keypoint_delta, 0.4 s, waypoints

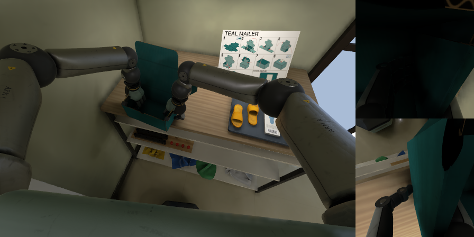R -22 630 461, -16 98 15, -89 -21 40, 3, tips 0 -10 141, 23 10 145, 0 10 145, -23 11 145. L -232 626 552, -16 98 16, -88 -21 43, 4, tips 0 14 144, 23 -9 144, 0 -8 144, -23 -7 143. Base. Head 6 54. Camera 1483, 0 81 58, 100 0 0

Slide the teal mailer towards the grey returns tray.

R500504501502501497494500501t500499500i500501500m500501500r500501500 L502507499501499498493498502t500482491i500508497m500508497r500507497 B500500500 E499500
